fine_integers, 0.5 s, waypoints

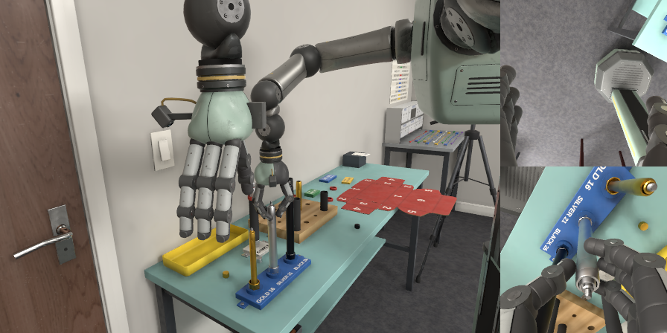R 465 -4 172, 0 -2 -100, 93 37 -1, 21, tips 0 -17 145, 23 10 145, 0 22 148, -23 10 144. L 407 420 367, 0 0 -100, 0 -100 0, 126, tips 0 76 145, 23 -74 147, 0 -74 147, -23 -74 147. Base. Camera 241 795 524, 32 -91 -26, -95 -32 -4
46502,-370,17233,17625,25926,-218,2129,0,-1690,14488,2303,962,14480,0,2209,14775,-2303,980,14430,40669,41988,36705,-31394,-9,-65,12610,0,7574,14486,2303,-7408,14653,0,-7409,14653,-2303,-7408,14653,0,0,0

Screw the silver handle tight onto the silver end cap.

46670,-213,17248,2515,31290,-177,3529,0,-2690,14488,2303,2465,14674,0,2695,14654,-2303,2401,14592,40663,42003,36698,-31389,-7,-67,12610,0,7576,14485,2303,-7410,14652,0,-7410,14652,-2303,-7410,14652,-4,13,-3
